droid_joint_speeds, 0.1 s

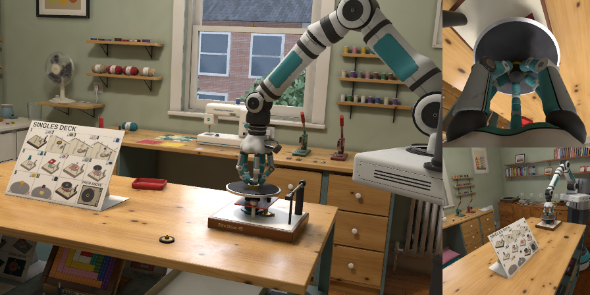R joints -17 37 102 0 41 -17, 575 163 156, 0 0 -100, 82 57 0, 33, tips 0 -24 147, 23 -7 147, 15 20 147, -14 19 147, -23 -8 147. Torso joints 781. Base. Camera -570 1277 538, 75 -63 -17, -64 -77 5

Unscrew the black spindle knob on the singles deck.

[0.00, -0.01, 0.00, -0.01, 0.01, 1.97, 0.80, 0.000, 0.000, 0.000, 0.000, 0.000, 0.000, 0.000, 0.000, 0.000, 0.000, 0.000, 0.000, 0.000, 0.000, 0.000, 0.000, 0.000, 0.000, 0.00]
